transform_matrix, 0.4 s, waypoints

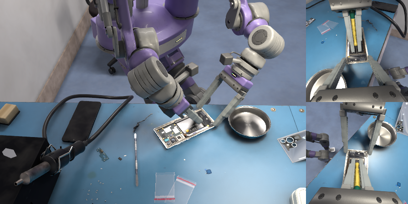R 418 -261 787, 12 53 -84, 98 -22 0, 11. L 427 -220 783, -15 -66 -74, -97 23 0, 70. Camera 764 -653 1365, -58 42 -70, 64 77 -7
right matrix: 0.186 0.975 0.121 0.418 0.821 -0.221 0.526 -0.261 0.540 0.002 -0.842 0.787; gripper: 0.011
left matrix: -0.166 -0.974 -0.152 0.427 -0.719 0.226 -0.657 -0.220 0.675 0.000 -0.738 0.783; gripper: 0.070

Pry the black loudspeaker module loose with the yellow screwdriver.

right matrix: 0.159 0.975 0.156 0.418 0.695 -0.223 0.683 -0.264 0.701 0.000 -0.713 0.783; gripper: 0.000
left matrix: -0.167 -0.974 -0.153 0.427 -0.723 0.226 -0.653 -0.220 0.670 0.002 -0.742 0.780
